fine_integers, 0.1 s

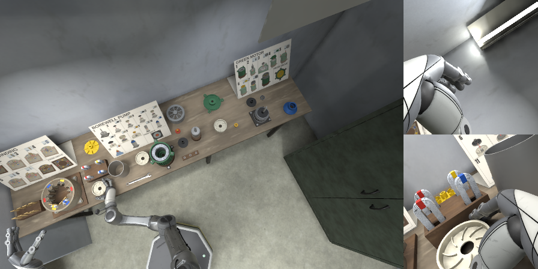R 729 66 26, 69 52 -50, 60 -80 0, 104, tips 9 -10 133, 25 110 136, 6 113 136, -11 43 71. L 587 179 553, 78 -62 7, -62 -78 1, 104, tips 9 10 133, 25 -112 135, 7 -113 135, -11 -113 131. Base. Camera 318 -464 1436, 24 -15 -96, -56 -83 -1
72873,6602,2610,-23489,-7805,-13540,10370,878,-999,13281,2538,11001,13564,637,11280,13559,-1065,4339,7124,58674,17906,55290,17619,-5986,18816,10370,877,987,13310,2492,-11247,13484,652,-11253,13532,-1136,-11325,13128,0,0,0

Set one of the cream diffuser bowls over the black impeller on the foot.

72877,6619,2609,-23489,-7807,-13539,9205,976,-264,13378,2539,10858,13562,637,10834,13559,-1063,4331,7155,58669,17902,55292,17620,-5999,18825,10370,877,987,13310,2492,-11248,13484,652,-11252,13532,-1136,-11325,13128,-7,15,2
